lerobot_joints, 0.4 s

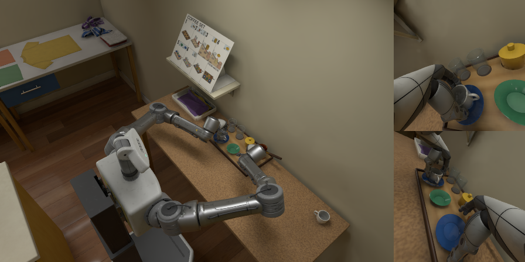R joints 91 54 -101 105 68 -30 46, 694 -84 55, -3 6 -100, 76 65 1, 104, tips 9 -10 133, 26 113 135, 7 113 135, -11 44 71. L joints 63 43 -66 108 34 -97 97, 702 156 53, 6 3 -100, -90 -43 -7, 49, tips 13 -16 134, 26 -81 136, 7 -82 136, -11 -47 60. Torso joints 652. Base. Camera -116 -690 1360, 40 54 -74, 79 -61 -1
{"right_j1.pos": 90.5, "right_j2.pos": 53.7, "right_j3.pos": -101.3, "right_j4.pos": 105.1, "right_j5.pos": 67.7, "right_j6.pos": -29.9, "right_j7.pos": 46.3, "right_grip.pos": 100, "right_thumb_x.pos": 8.8, "right_thumb_y.pos": -10.0, "right_thumb_z.pos": 132.8, "right_index_x.pos": 26.2, "right_index_y.pos": 112.9, "right_index_z.pos": 134.7, "right_middle_x.pos": 6.5, "right_middle_y.pos": 113.0, "right_middle_z.pos": 135.0, "right_ring_x.pos": -10.7, "right_ring_y.pos": 43.7, "right_ring_z.pos": 71.3, "left_j1.pos": 63.3, "left_j2.pos": 43.0, "left_j3.pos": -65.8, "left_j4.pos": 107.7, "left_j5.pos": 33.9, "left_j6.pos": -97.0, "left_j7.pos": 97.0, "left_grip.pos": 48, "left_thumb_x.pos": 12.9, "left_thumb_y.pos": -16.2, "left_thumb_z.pos": 134.2, "left_index_x.pos": 26.4, "left_index_y.pos": -81.4, "left_index_z.pos": 135.8, "left_middle_x.pos": 7.3, "left_middle_y.pos": -82.1, "left_middle_z.pos": 135.8, "left_ring_x.pos": -10.7, "left_ring_y.pos": -46.9, "left_ring_z.pos": 60.3, "t1.pos": 652.5, "forward.pos": 0.0, "left.pos": 0.0, "turn_left.pos": 0.0}

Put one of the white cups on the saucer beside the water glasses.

{"right_j1.pos": 89.2, "right_j2.pos": 62.5, "right_j3.pos": -99.3, "right_j4.pos": 112.9, "right_j5.pos": 58.3, "right_j6.pos": -36.7, "right_j7.pos": 58.2, "right_grip.pos": 100, "right_thumb_x.pos": 8.7, "right_thumb_y.pos": -10.4, "right_thumb_z.pos": 132.8, "right_index_x.pos": 26.1, "right_index_y.pos": 113.0, "right_index_z.pos": 135.0, "right_middle_x.pos": 6.9, "right_middle_y.pos": 112.9, "right_middle_z.pos": 135.0, "right_ring_x.pos": -10.8, "right_ring_y.pos": 43.7, "right_ring_z.pos": 70.8, "left_j1.pos": 63.3, "left_j2.pos": 43.0, "left_j3.pos": -65.8, "left_j4.pos": 107.7, "left_j5.pos": 33.9, "left_j6.pos": -97.0, "left_j7.pos": 97.0, "left_grip.pos": 58, "left_thumb_x.pos": 11.9, "left_thumb_y.pos": -10.7, "left_thumb_z.pos": 134.2, "left_index_x.pos": 26.4, "left_index_y.pos": -89.1, "left_index_z.pos": 135.8, "left_middle_x.pos": 7.3, "left_middle_y.pos": -89.2, "left_middle_z.pos": 135.8, "left_ring_x.pos": -10.7, "left_ring_y.pos": -45.9, "left_ring_z.pos": 62.8, "t1.pos": 652.4, "forward.pos": 0.1, "left.pos": -0.2, "turn_left.pos": 0.0}
